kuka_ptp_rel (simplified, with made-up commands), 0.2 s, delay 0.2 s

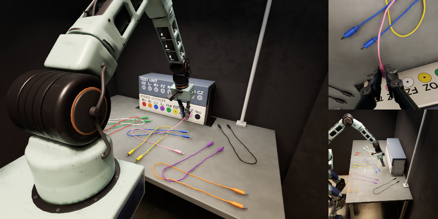R joints 2 43 -7 97 3 21 4, 639 -90 78, 32 -9 -94, 24 97 -1, 11. Torso joints 347. Base. Camera -157 -224 444, 88 28 -39, 31 -95 3

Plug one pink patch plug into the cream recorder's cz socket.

PTP_REL {A1 0.19, A2 0.47, A3 0.13, A4 -0.87, A5 -0.10, A6 0.65, A7 -0.32}
GRIP(0.0)
